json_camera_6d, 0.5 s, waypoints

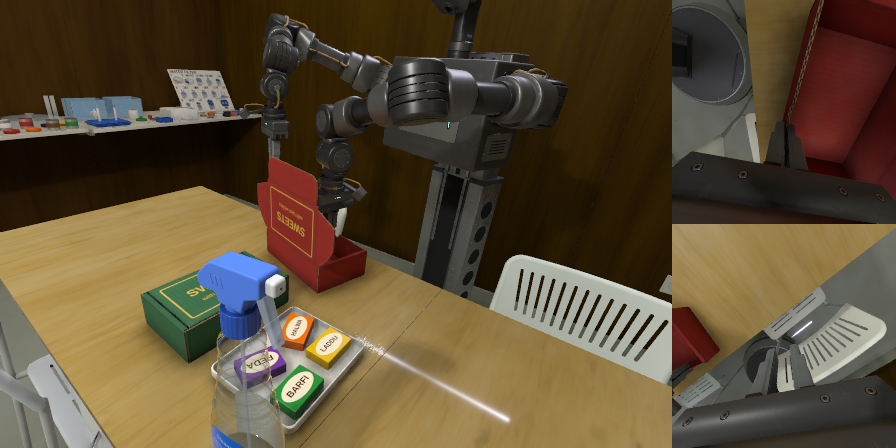R -189 -199 1062, -7 91 42, -47 -40 79, 18. L -18 23 914, -7 91 42, -78 21 -59, 2. Base. Camera 457, 7 -91 -42
{"right": {"position": [-0.189, -0.199, 1.062], "rotation": [-0.881, 0.140, -0.452, -0.468, -0.400, 0.788], "gripper": 0.018}, "left": {"position": [-0.018, 0.023, 0.914], "rotation": [0.625, 0.365, -0.690, -0.777, 0.211, -0.593], "gripper": 0.002}, "base": [0.000, 0.000, 0.000]}

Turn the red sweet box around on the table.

{"right": {"position": [-0.190, -0.199, 1.062], "rotation": [-0.881, 0.140, -0.452, -0.468, -0.400, 0.788], "gripper": 0.018}, "left": {"position": [-0.018, 0.023, 0.914], "rotation": [0.625, 0.364, -0.691, -0.778, 0.210, -0.593], "gripper": 0.000}, "base": [0.000, 0.000, -0.031]}
